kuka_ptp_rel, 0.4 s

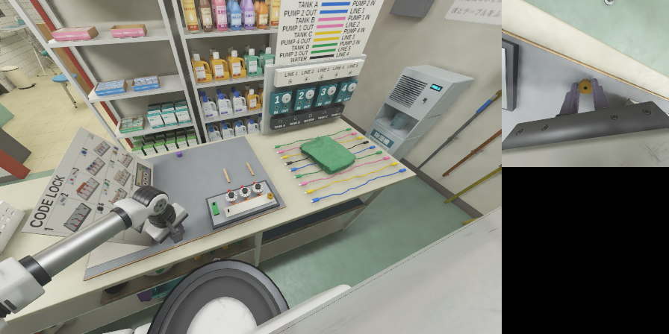R joints -86 101 107 134 93 70 97, 553 131 30, 0 0 -100, -59 81 0, 23. Torso joints 638. Base. Camera 244 -29 629, 64 -24 -73, -36 -93 0

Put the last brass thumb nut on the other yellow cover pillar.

PTP_REL {A1 0.79, A2 4.11, A3 -8.29, A4 2.06, A5 -8.33, A6 3.02, A7 -2.02}
GRIP(14.8)
